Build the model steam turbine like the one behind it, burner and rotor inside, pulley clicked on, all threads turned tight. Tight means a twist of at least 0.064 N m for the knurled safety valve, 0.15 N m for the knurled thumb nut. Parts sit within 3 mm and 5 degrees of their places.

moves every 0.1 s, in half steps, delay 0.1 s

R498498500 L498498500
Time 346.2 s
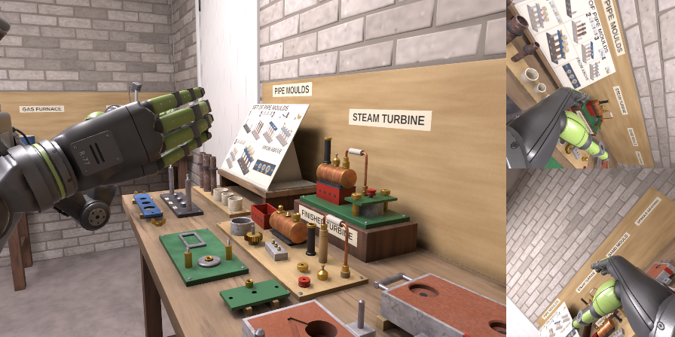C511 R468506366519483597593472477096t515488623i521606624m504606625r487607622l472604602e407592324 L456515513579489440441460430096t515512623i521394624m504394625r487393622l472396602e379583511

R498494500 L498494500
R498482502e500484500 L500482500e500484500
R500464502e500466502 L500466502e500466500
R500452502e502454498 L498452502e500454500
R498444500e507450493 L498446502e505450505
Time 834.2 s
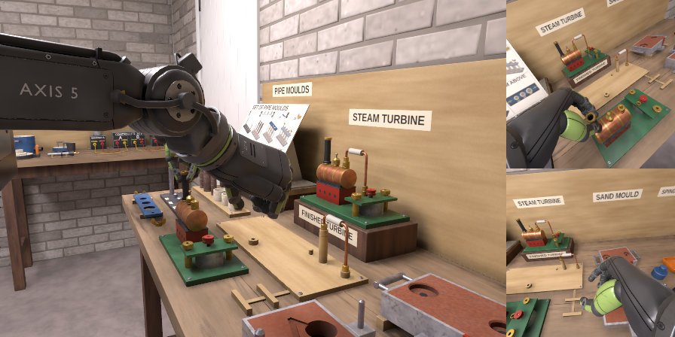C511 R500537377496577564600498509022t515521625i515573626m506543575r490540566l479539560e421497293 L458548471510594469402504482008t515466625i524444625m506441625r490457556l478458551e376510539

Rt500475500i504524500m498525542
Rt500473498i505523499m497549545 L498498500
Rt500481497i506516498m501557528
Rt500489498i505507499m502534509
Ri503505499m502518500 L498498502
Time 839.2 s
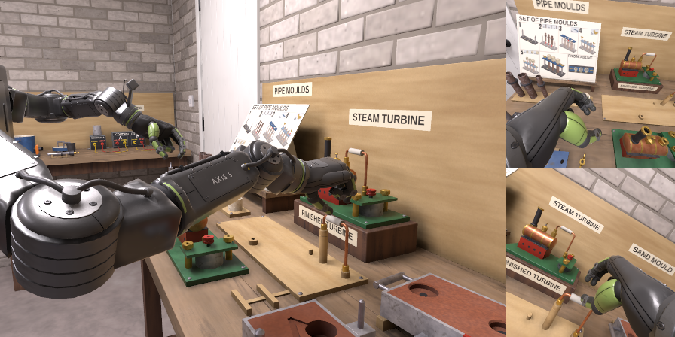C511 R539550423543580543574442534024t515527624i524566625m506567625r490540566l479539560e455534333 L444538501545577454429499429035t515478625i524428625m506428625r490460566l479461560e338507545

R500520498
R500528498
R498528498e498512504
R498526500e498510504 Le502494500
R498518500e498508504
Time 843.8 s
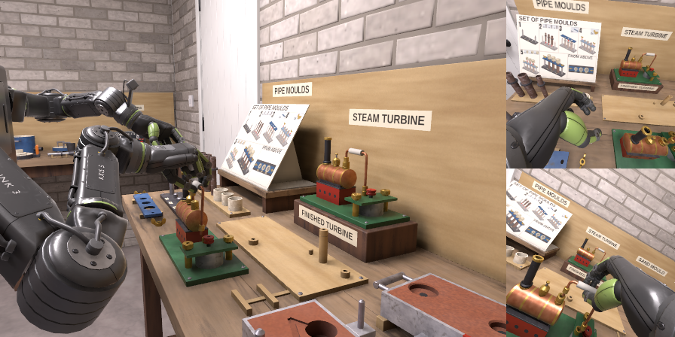C511 R469546443543580543574442535009t515535623i524559625m506558625r490542556l478542551e449550344 L444538501545577454429499429035t515478625i524428625m506428625r490460566l479461560e338507545

R498496500505500493500
R498494502510500487500
R498500500507500491500
R498506498
hold
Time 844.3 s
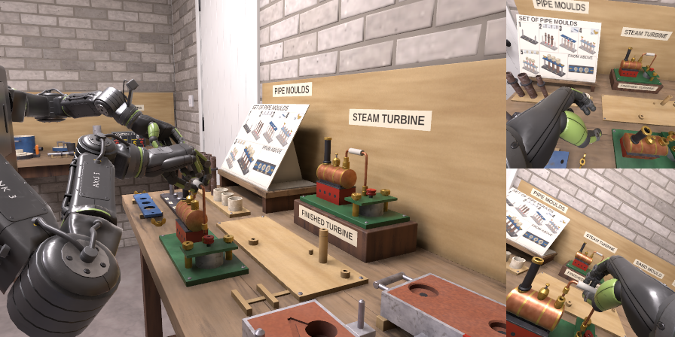C511 R469545443547575546570436532009t515535623i524559625m506558625r490542556l478542551e447552343 L444538501545577454429499429035t515478625i524428625m506428625r490460566l479461560e338507545

R500502498
hold
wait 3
R498500496500502500500
R500502496
R500504498
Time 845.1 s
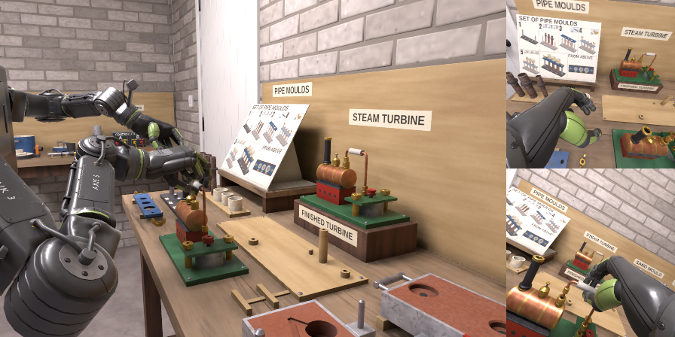C511 R469546443548575546570436532009t515535623i524559625m506558625r490542556l478542551e447553343 L444538501545577454429499429035t515478625i524428625m506428625r490460566l479461560e338507545

R498506498
R498506498
R498506498
R498506498
hold
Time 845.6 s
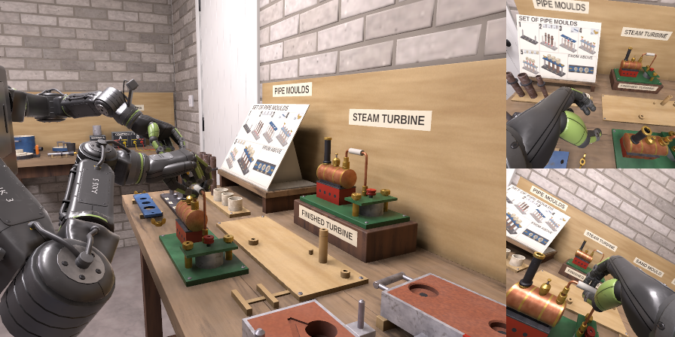C511 R470548443548575545570436532009t515535623i524559625m506558625r490542556l478542551e446553342 L444538501545577454429499429035t515478625i524428625m506428625r490460566l479461560e338507545

R498500498
hold
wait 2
Rt501508498i499495499m500495498
Rt500499500i500499500m500499500
Rt500498500i500502500m500502500
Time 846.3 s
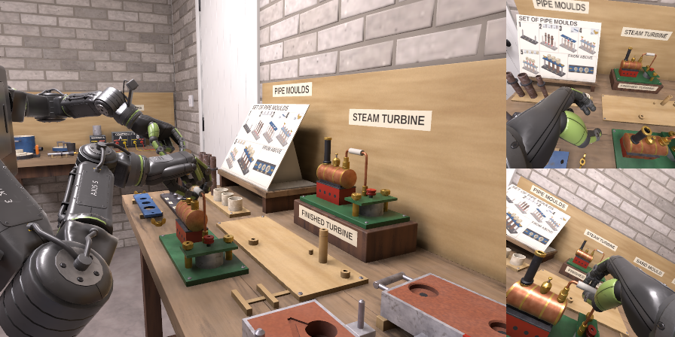C511 R469549443548575545570436532010t515534624i524559625m506558625r490542556l478542551e445554342 L444538501545577454429499429035t515478625i524428625m506428625r490460566l479461560e338507545

Rt500497500i500505500m500504500
Rt500497500m500504500
Ri500503500m500503500
Ri500502500m500503500r500498503l500499503
Rr500498506
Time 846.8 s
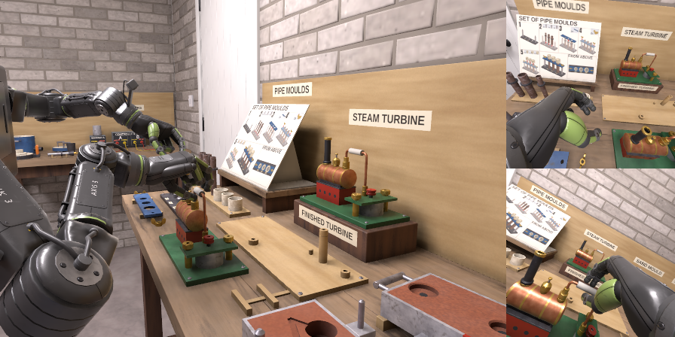C511 R469549443548575545570436532019t515530624i524564625m506563625r490541557l478541552e446554342 L444538501545577454429499429035t515478625i524428625m506428625r490460566l479461560e338507545

R498484498r500500505l501497504
R500458498t500499500r500500503l501498503
R500432498t500492500i500507500m500507500r500500502l501499503e529474524
R500416498r500500502e538464533
R510418485502502502500r500500502l500500502e536460518
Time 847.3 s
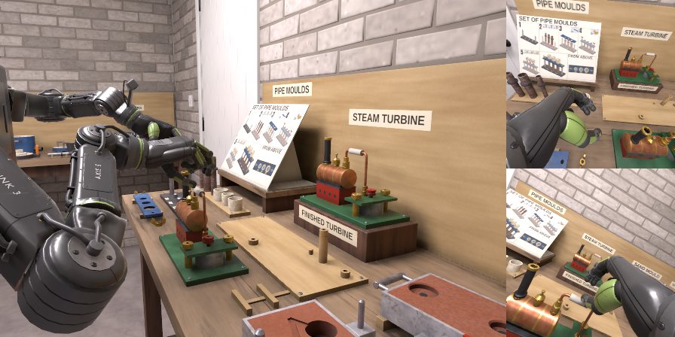C511 R470539443548575546570436532028t515526624i524568625m506568625r490540563l479539557e449551345 L444538501545577454429499429035t515478625i524428625m506428625r490460566l479461560e338506545

R528436465503502510500r500500502l500500502
R543460441504504519500r500500502
R548486417505506525500
R542506404507506527500r500500501
R532514401508506531500e452452379
